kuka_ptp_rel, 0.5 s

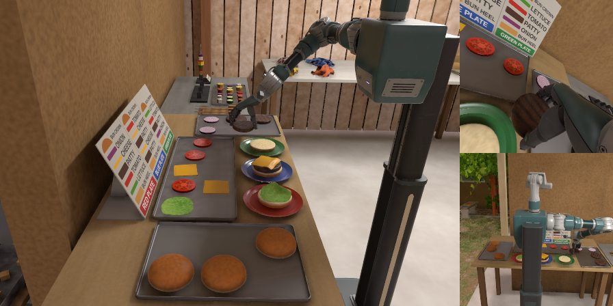R joints 72 83 -111 114 22 -44 88, 443 -385 71, 2 -1 -100, 94 -33 2, 94, tips 15 -8 124, 21 100 125, 4 101 126, -13 97 121, -28 96 107. Torso joints 834. Base. Camera 517 1080 639, -1 -90 -43, -100 0 2

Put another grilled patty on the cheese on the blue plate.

PTP_REL {A1 0.00, A2 -10.52, A3 -2.62, A4 13.82, A5 -6.00, A6 -21.10, A7 13.95}
GRIP(78.5)
